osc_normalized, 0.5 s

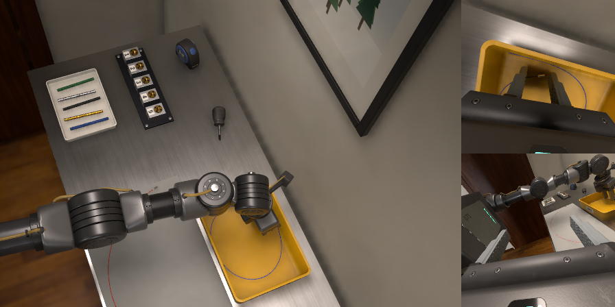R 338 -261 246, 19 98 -7, 97 -20 -17, 110. L 796 71 30, 31 -2 -95, -7 -100 0, 39. Camera 386 -230 1255, 31 35 -88, 86 -50 10

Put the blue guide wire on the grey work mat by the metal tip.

[0.000, 0.000, 0.000, 0.000, 0.000, 0.000, -1.00, 0.001, -0.002, -0.002, 0.001, 0.000, -0.021, 0.63]
